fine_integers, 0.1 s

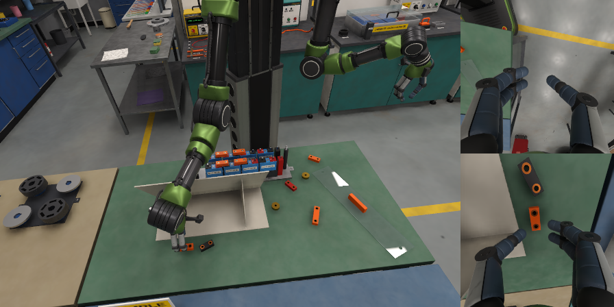R 349 -573 67, 4 -6 -100, 91 -40 6, 34, tips 0 -26 146, 12 25 146, -12 25 147. L 338 440 267, 0 0 -100, 31 95 0, 29, tips 0 24 145, 12 -22 146, -12 -22 146. Base. Camera 833 -578 859, -67 29 -69, 46 88 -7
34876,-57313,6657,25700,16777,69,3437,0,-2648,14560,1152,2480,14639,-1152,2518,14655,33805,43998,26651,-4924,-31026,42,2898,0,2377,14541,1151,-2214,14624,-1152,-2249,14629,0,0,0

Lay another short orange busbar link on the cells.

34757,-57172,5266,26243,17146,5,3432,0,-2567,14487,1152,2497,14651,-1151,2551,14703,33818,43975,26662,-4922,-31024,42,2903,0,2382,14537,1152,-2196,14625,-1151,-2257,14623,-1,1,1
